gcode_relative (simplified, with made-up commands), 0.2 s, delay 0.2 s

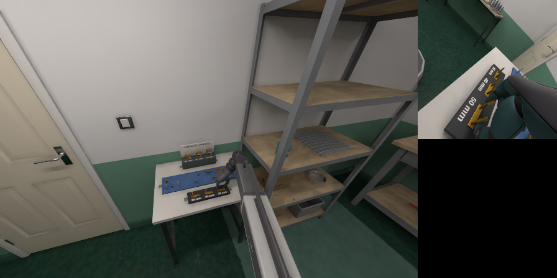R 641 152 53, 5 -2 -100, -40 92 -3, 22, tips 15 19 122, 16 78 123, 7 34 79, -8 30 71, -18 31 63. Base. Camera 43 180 783, 84 8 -53, 9 -100 0

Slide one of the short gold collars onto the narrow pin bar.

G91 G1 X0.3 Y-0.1 Z17.0 A0.4 B-0.8 C0.0 S29.3
M100 (thumb) 0.0 -1.3 0.0
M100 (index) 0.6 1.3 0.0
M100 (middle) 0.0 0.4 1.4
M100 (ring) 0.0 0.6 1.7
M100 (little) -0.1 -0.6 2.9
